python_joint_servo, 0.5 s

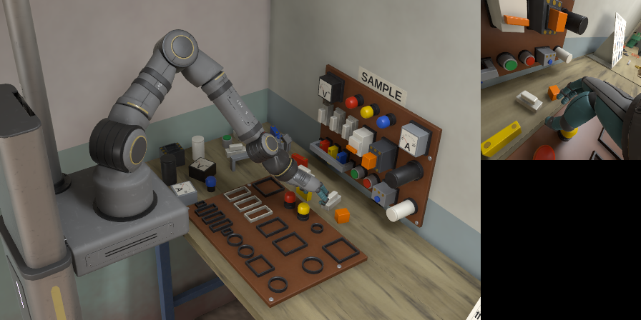R joints -32 54 -46 117 -20 -15 112, 533 -121 70, 44 20 -88, 36 -93 -4, 39, tips 14 13 104, 18 65 105, 3 64 105. Torso joints 584. Base. Camera -361 -1138 1081, 45 70 -56, 84 -54 0
arm.servo_j([-0.559, 0.941, -0.806, 2.034, -0.356, -0.266, 1.959])
arm.gripper.move(0.039)
arm.move_thumb(0.014, 0.013, 0.104)
arm.move_index(0.018, 0.065, 0.105)
arm.move_middle(0.003, 0.064, 0.105)
torso.move(0.584)
base.move(0.000, 0.000, 0.000)

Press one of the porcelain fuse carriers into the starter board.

arm.servo_j([-0.363, 0.934, -0.556, 1.664, -0.463, 0.293, 1.849])
arm.move_thumb(0.013, 0.014, 0.104)
arm.move_middle(0.003, 0.065, 0.105)
